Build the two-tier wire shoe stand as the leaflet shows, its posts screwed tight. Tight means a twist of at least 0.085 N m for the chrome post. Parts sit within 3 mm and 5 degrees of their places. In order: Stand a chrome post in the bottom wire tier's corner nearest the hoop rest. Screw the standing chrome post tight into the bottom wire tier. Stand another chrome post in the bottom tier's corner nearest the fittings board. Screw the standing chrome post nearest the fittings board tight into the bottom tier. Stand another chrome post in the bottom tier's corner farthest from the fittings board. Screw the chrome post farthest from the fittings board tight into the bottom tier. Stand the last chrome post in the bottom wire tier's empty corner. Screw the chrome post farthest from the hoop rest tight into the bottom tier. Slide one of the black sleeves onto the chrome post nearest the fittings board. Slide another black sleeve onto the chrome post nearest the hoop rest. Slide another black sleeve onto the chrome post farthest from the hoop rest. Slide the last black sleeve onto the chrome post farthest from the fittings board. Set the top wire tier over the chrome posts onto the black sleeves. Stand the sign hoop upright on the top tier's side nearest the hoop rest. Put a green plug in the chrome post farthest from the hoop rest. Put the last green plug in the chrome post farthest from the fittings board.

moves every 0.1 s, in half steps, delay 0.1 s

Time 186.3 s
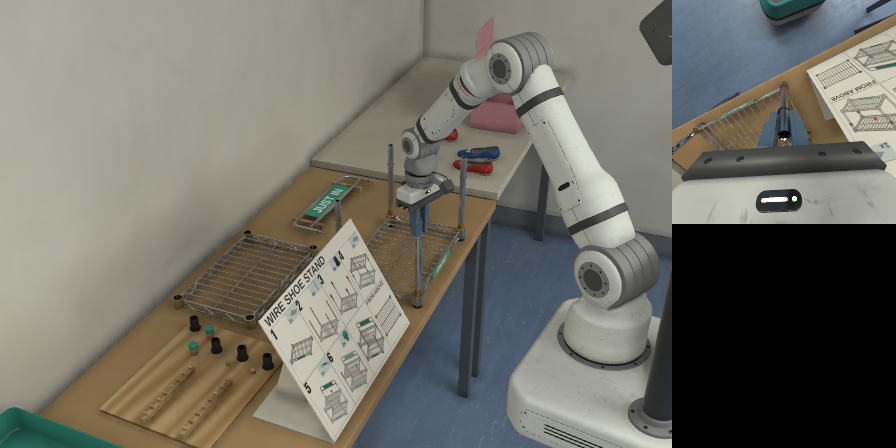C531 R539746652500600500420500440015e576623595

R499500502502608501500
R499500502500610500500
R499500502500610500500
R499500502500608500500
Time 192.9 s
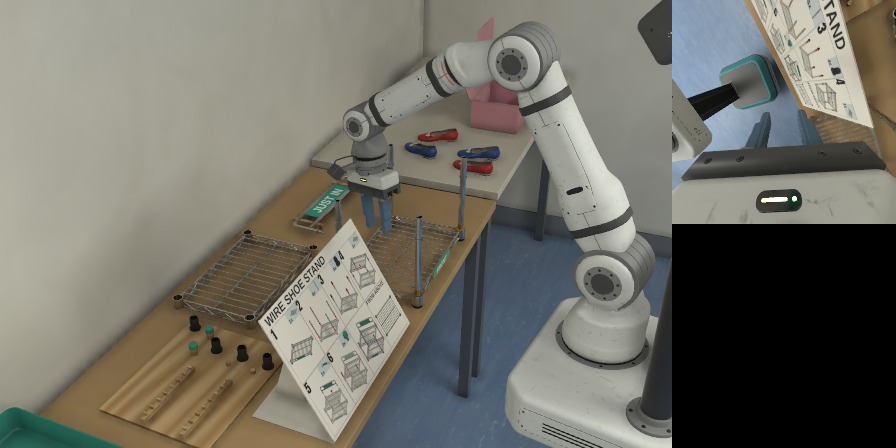C531 R512717610511599487436517575038e571611570

B534499465
R502500501 B540498459
B543497455
B545497453
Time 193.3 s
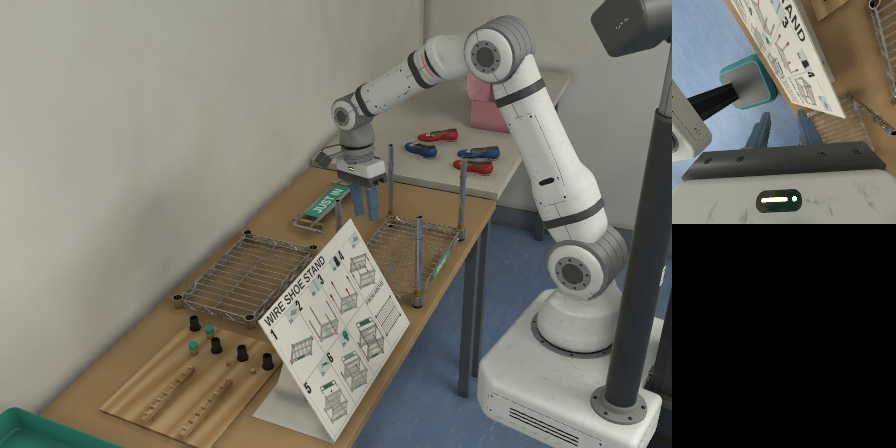C531 R506717625510599486441517579038e562611582

B546496454
B544495457
B540494461
B535493469
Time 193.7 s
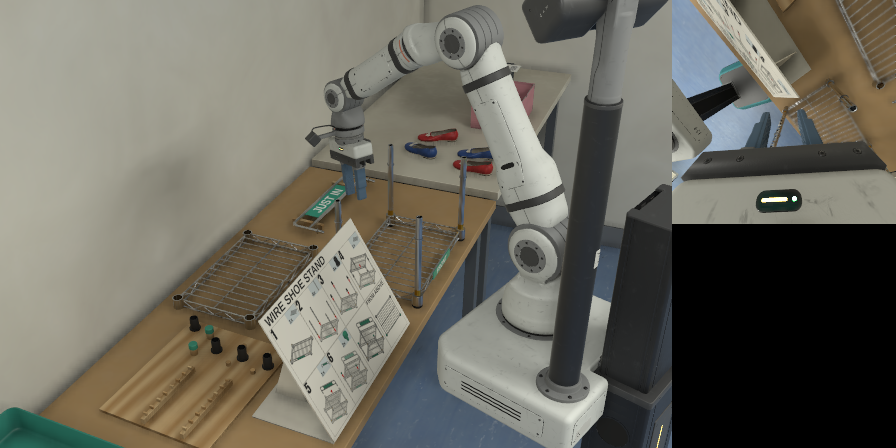C531 R502717650508599485451517585038e552611600

B530492483
R499500498 B523490495
B515490503
hold
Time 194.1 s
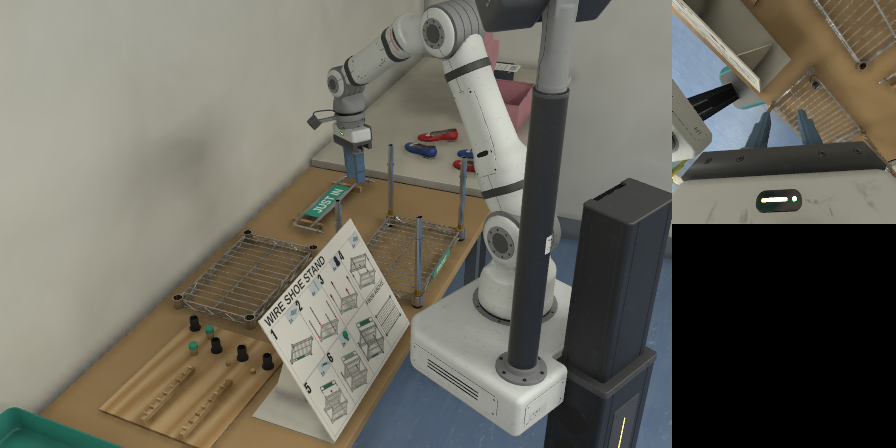C531 R502717667507598484460517590038e547611612

hold
hold
hold
hold
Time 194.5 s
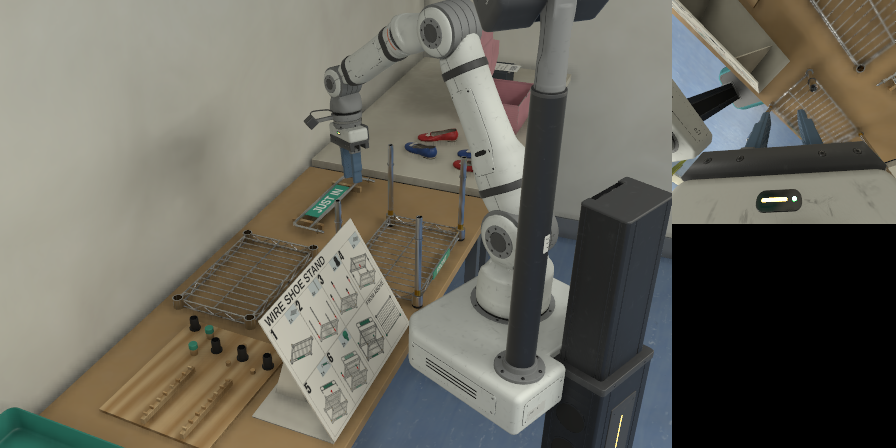C531 R501717667507599484459517589038e546611613

hold
R490500485498488499500 B500500500
R477502471496476501500
R466504456491466502500
